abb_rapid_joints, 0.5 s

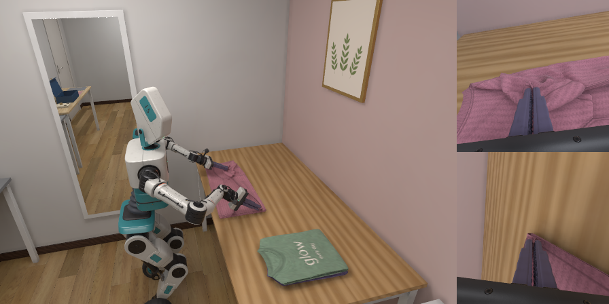R joints 74 51 -94 109 18 -58 173, 627 -226 31, 82 1 -57, -57 0 -82, 4. L joints 35 64 -59 127 2 -60 76, 549 270 42, 88 0 -47, 0 -100 0, 4. Torso joints 283. Base. Camera 173 -1545 1050, 19 88 -43, 97 -23 -3
T_ROB_R: MoveAbsJ [73.8,51.2,-94.1,108.9,18.2,-57.9,172.6], vmax, fine, tool0;
T_ROB_R: g_MoveTo 3.8;
T_ROB_L: MoveAbsJ [35.3,64.1,-59.3,127.0,1.7,-60.1,76.1], vmax, fine, tool0;
T_ROB_L: g_MoveTo 3.6;
Set_torso [283.0];
Set_base [0.0,0.0,0.0];

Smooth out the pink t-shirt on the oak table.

T_ROB_R: MoveAbsJ [73.9,51.2,-92.9,108.7,20.5,-58.3,170.7], vmax, fine, tool0;
T_ROB_R: g_MoveTo 1.4;
T_ROB_L: MoveAbsJ [22.5,58.5,-41.5,127.9,5.1,-62.5,64.6], vmax, fine, tool0;
T_ROB_L: g_MoveTo 1.8;
Set_base [0.1,0.0,0.0];
